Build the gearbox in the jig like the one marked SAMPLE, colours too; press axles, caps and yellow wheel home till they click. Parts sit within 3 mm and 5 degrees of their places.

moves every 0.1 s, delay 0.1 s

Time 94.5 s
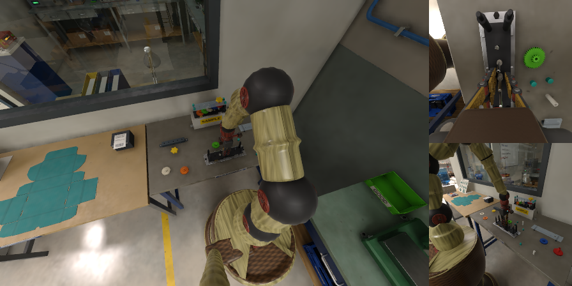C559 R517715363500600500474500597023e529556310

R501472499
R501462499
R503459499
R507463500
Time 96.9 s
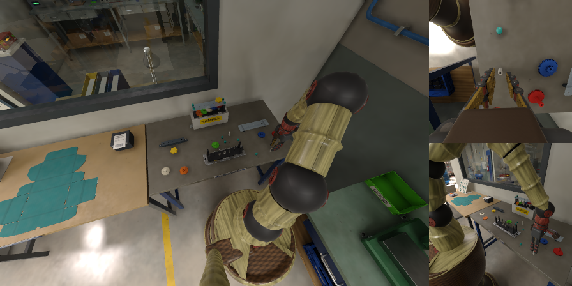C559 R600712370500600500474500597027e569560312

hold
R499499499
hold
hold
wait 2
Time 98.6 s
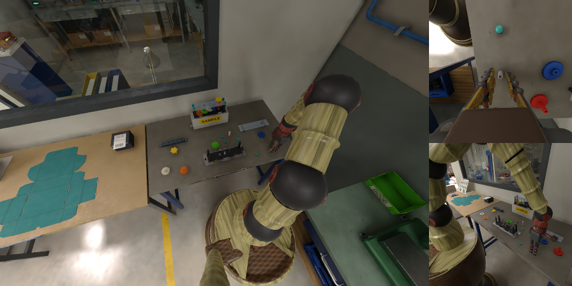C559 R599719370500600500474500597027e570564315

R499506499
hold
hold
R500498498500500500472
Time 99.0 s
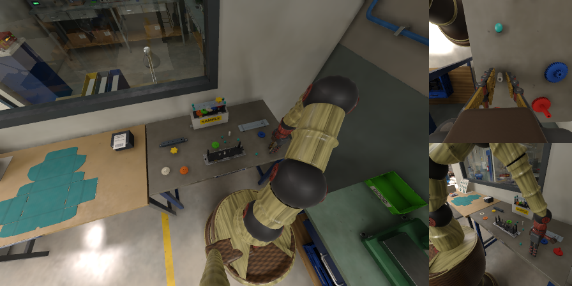C559 R599720370500600500474500597027e571565316

hold
R499499499
hold
hold
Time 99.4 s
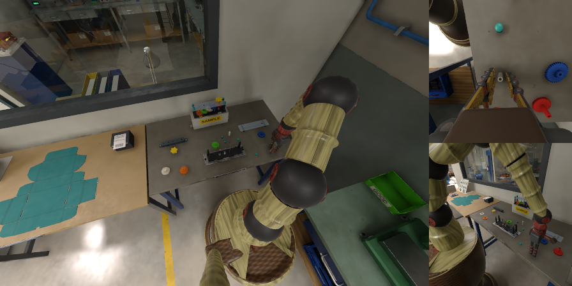C559 R599720370500600500474500597024e571565316

hold
hold
hold
hold
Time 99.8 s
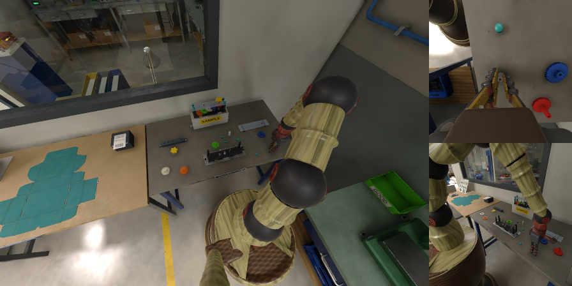C559 R599720370500600500474500597011e571565316

hold
hold
hold
R496488498
R491478498
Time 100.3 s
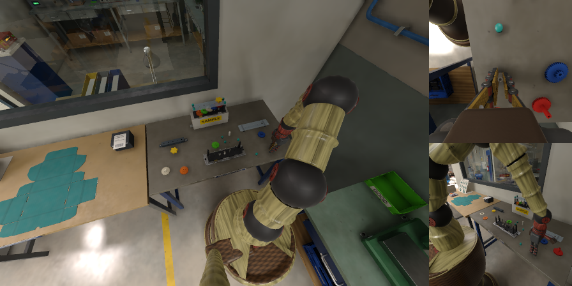C559 R599720370500600500474500597011e570564315

R478470497
R464468496
R455469496
R451472496
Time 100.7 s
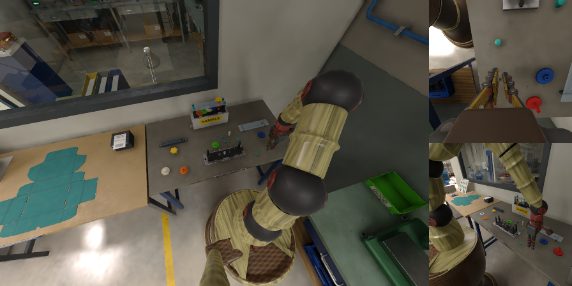C559 R585706370501600500474500597011e560555308

R450475496
R449477495
R448480494
R447482495
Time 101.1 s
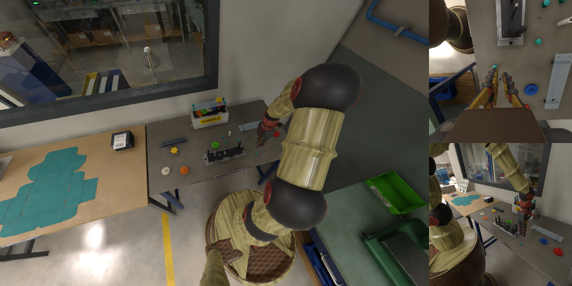C559 R564697368501600500474500597011e549548300

R446484495
R445485495
R446489496
R449493496
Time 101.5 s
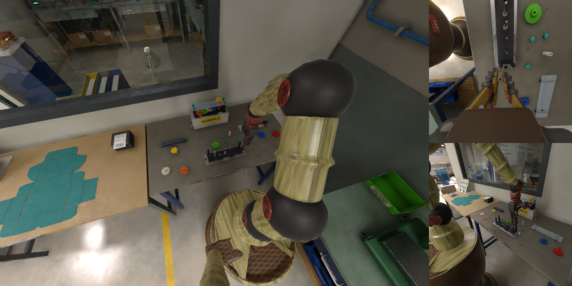C559 R540691367501600500474500597011e540545295

R457501496
R468508497
R483511498
R495510499
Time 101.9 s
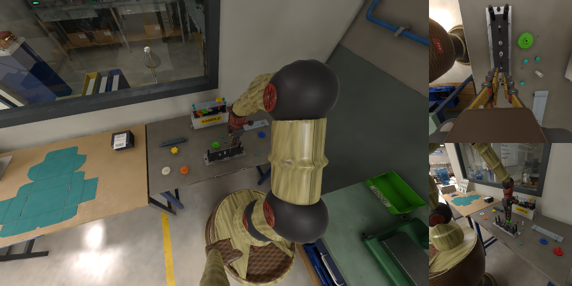C559 R526694366501600500474500597011e535546296

R500505500
hold
hold
hold
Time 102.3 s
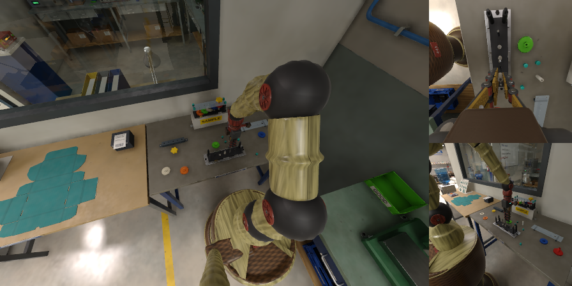C559 R526695366500600500474500597011e535546297

hold
R501499499
R502499500
hold
hold
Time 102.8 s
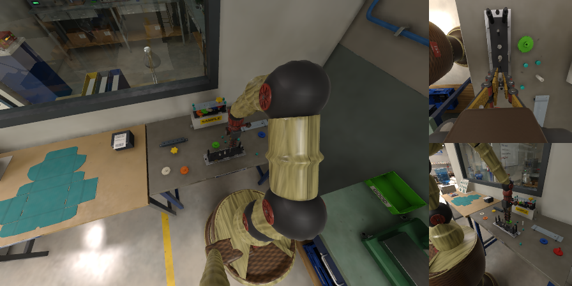C559 R526695366500600500474500597011e535546298

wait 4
R501499499
hold
R501500499
R500501499
R500502499
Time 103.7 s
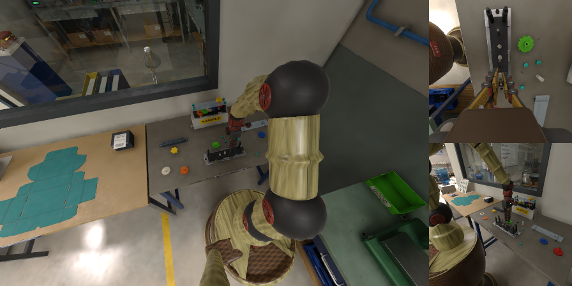C559 R526696366500600500474500597011e535547298

R500503499
R501504499
R501504499
R501503499
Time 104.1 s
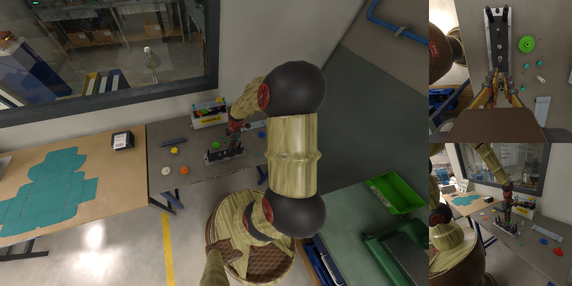C559 R526698366500600500474500597011e534548300

hold
hold
hold
R500506499
R500514499
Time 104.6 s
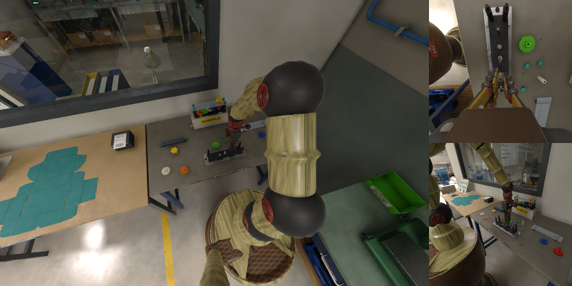C559 R526699366500600500474500597011e534548301

R501520500
R501522499
R501522499
R501520499
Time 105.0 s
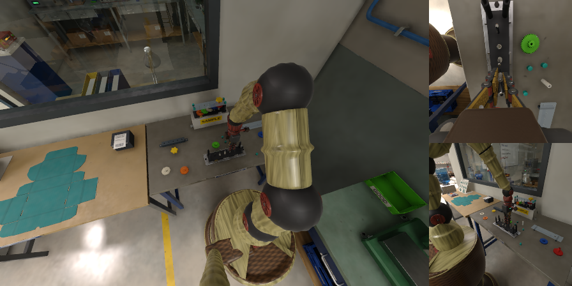C559 R526710366500600500474500597011e534553307

R500514499
R500508499
R501502499
hold
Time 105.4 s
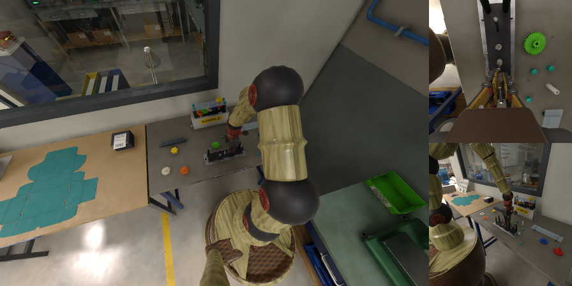C559 R526714366500600500474500597011e533556310

hold
hold
R500499500500500500511
hold
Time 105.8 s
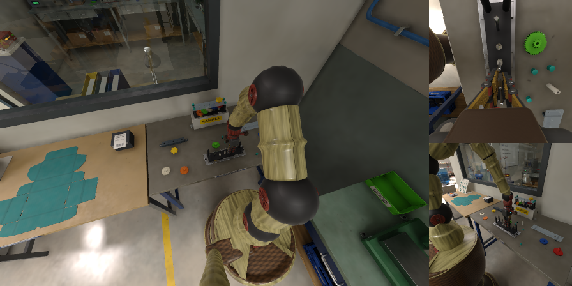C559 R526715366500600500474500597011e533556311

hold
hold
hold
hold
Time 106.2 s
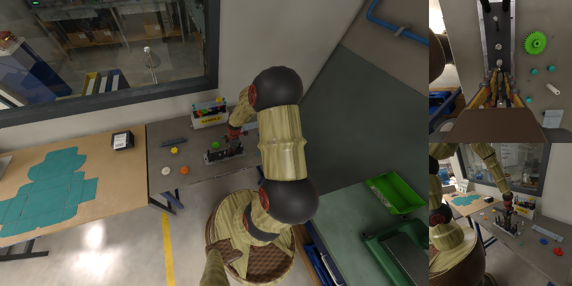C559 R526715366500600500474500597022e533556311

R501497499
R501489499
R500479499
R500467498
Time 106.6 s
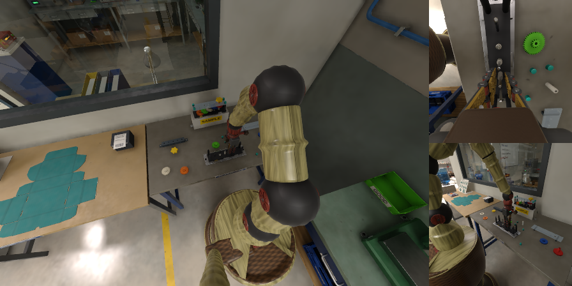C559 R526710366500600500474500597022e534553307

R501459499
R501457504
R501461511500500500505
R502470524
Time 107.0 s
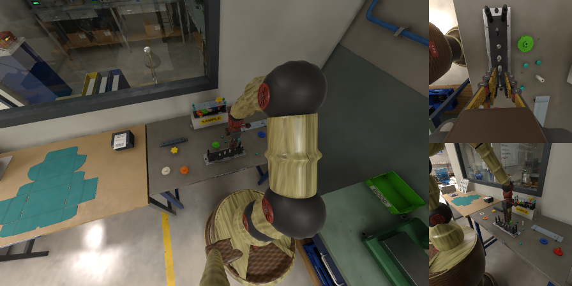C559 R526693369500600501474499597022e535546298

R503479535
R503491544
R503501548
R504512546
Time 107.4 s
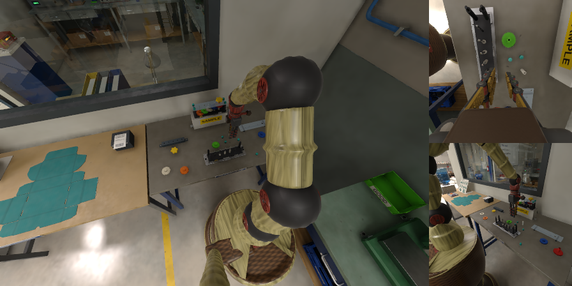C559 R527690389500600500474500597027e535550308

R504518543
R503525537
R502530530
R501530519
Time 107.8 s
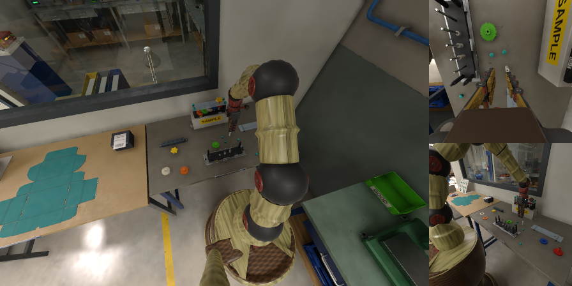C559 R529700403500600499474501597027e535561323

R501525510
R501517503
R500509499
R500503499
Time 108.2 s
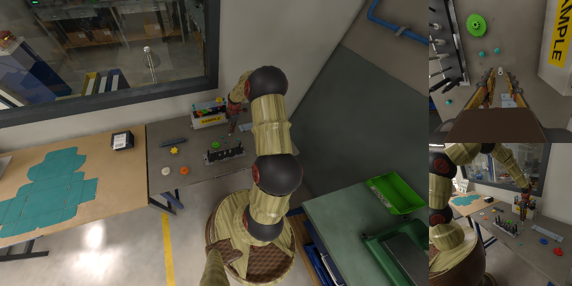C559 R529709406500600500474500597027e535566329

R500501499
R500500499
hold
hold
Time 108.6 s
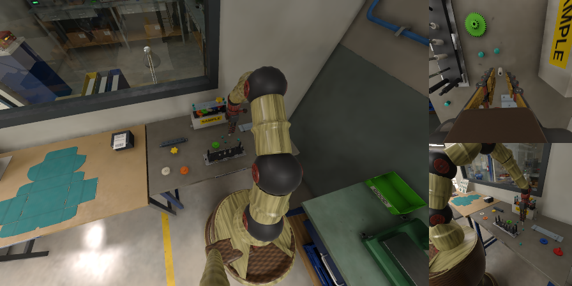C559 R529709406500600500474500597027e535567329

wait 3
R500498499
hold
hold
R500505499
R500512499
R500518499
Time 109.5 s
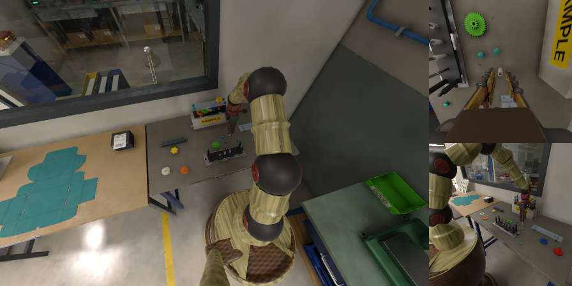C559 R529712406500600500474500597027e534568330

R500518500
R500513499
R500507498
R500502498
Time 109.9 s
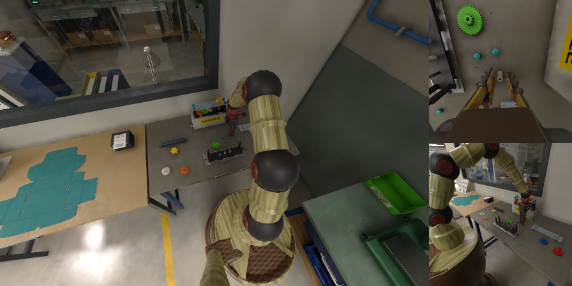C559 R529718406500600500474500597027e534572333

hold
hold
R500498500500500500473
hold
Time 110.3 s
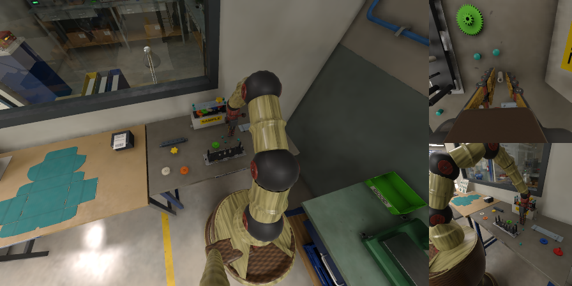C559 R529719406500600500474500597027e534572333

hold
hold
hold
hold
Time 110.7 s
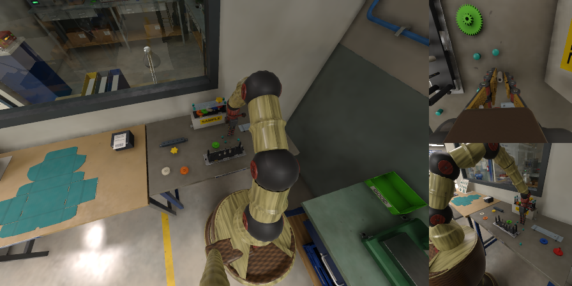C559 R529719406500600500474500597011e534572333

hold
hold
hold
hold
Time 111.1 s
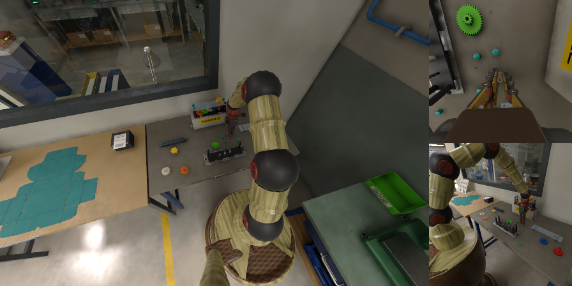C559 R529719406500600500474500597010e534572333

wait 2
R501490496
R501481492
R503472482
R505468472
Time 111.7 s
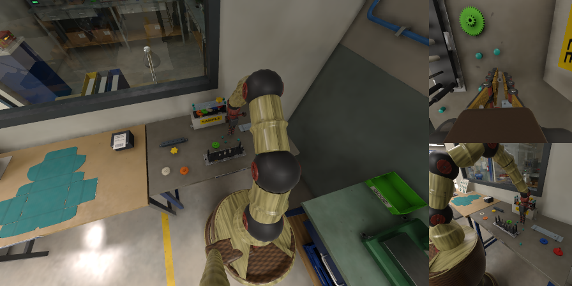C559 R529714403500600501474499597010e535566328

R506466465
R507467461
R507470459
R507473458
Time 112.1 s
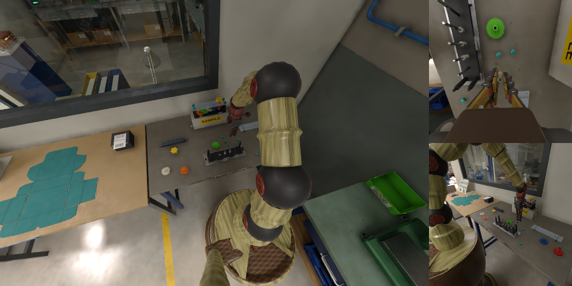C559 R532698387500600502474498597010e536553312

R507478460
R507483463
R505491470
R503499478
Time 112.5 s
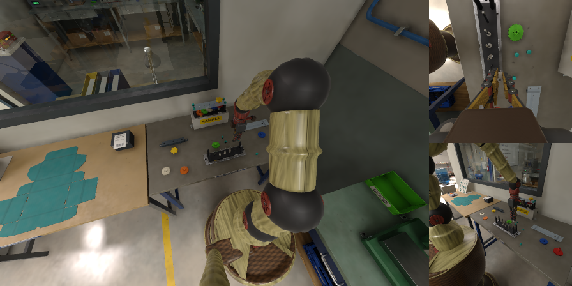C559 R534691372500600501474499597010e538546298

R502505488
R501506495
R501504498
hold
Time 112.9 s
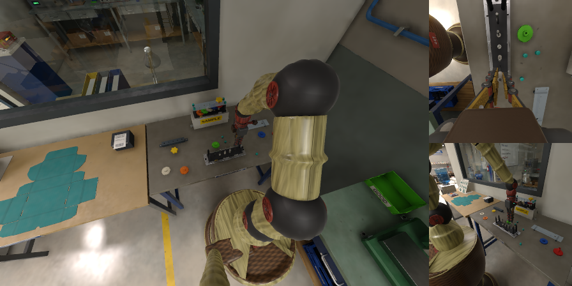C559 R535694369500600500474500597010e538546298

hold
hold
hold
hold
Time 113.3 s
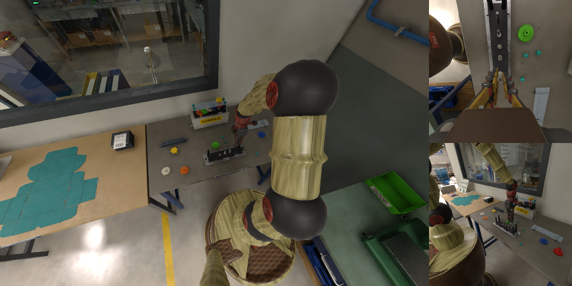C559 R535694369500600500474500597010e538546298

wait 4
R501500499
R501502500
R500503500
R500504499
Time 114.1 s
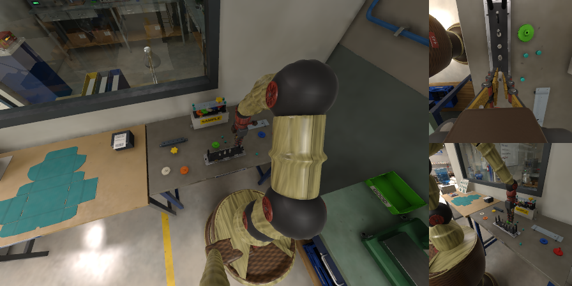C559 R535695369500600500474500597010e538547299

R501504498
R501503498
R500501499
hold
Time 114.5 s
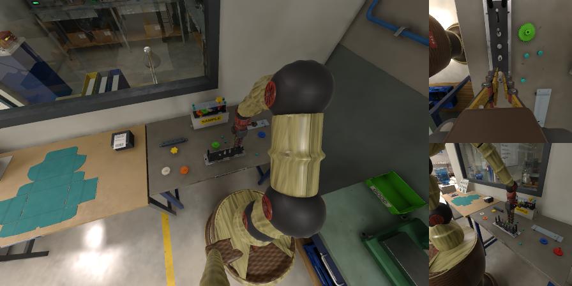C559 R535697368500600500474500597010e538548300

hold
R501506499
R501514499
R500521499
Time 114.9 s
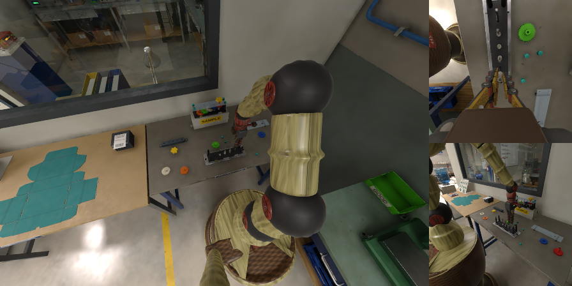C559 R535699369500600500474500597010e538549303

R500523500
R500523499
R500520499
R501514499
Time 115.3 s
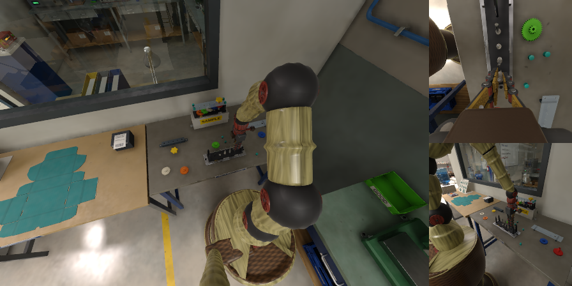C559 R535710368500600500474500597010e537554309

R501508499
R500503499
hold
hold
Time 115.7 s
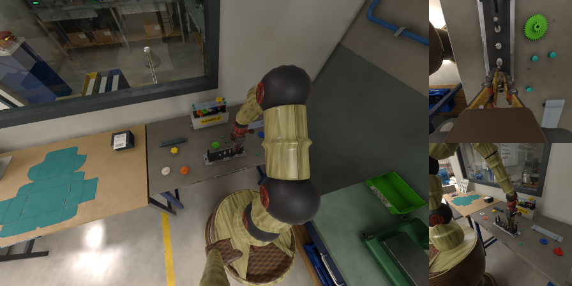C559 R535713369500600500474500597010e537556311

R500499499500499500512
hold
R500499499500500500500
hold
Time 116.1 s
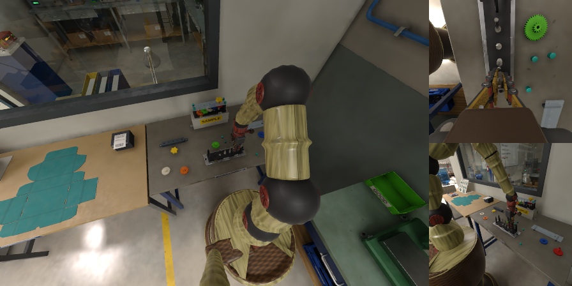C559 R535713369500600500473500596012e537556311

hold
hold
R501496499
R501488499
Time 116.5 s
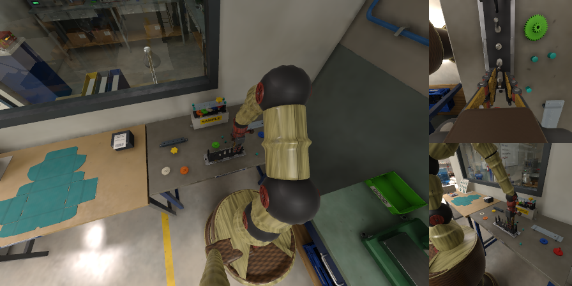C559 R535713368500600500473500596022e537555311

R500477499
R499464498
R496455496500500500540
R485455493500500500540
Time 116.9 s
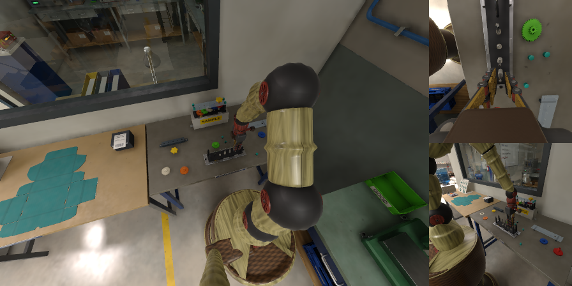C559 R534702368500600501473499596022e537548300

R474462488499500500540
R463474484499500500540
R455485481499500500540
R451494479499500500537
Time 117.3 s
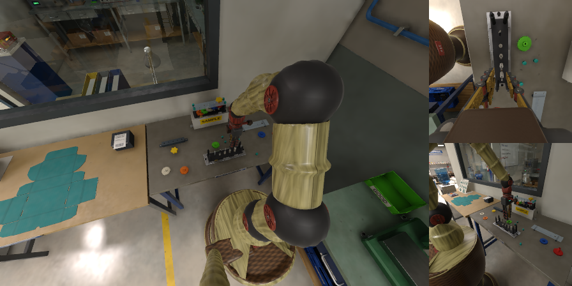C559 R522688363500600501474499596037e533543290

R450500479
R450505479
R451508479
R452511479
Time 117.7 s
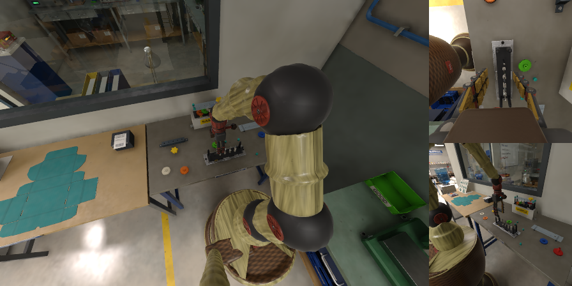C559 R497689354501600500474500596069e526543288

R453514479
R453516479
R453518480
R454519480
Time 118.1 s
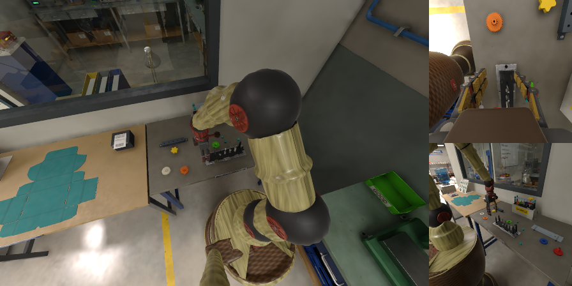C559 R479695347501600500474500596069e515546290

R455521480
R457522481
R460523482
R467522486
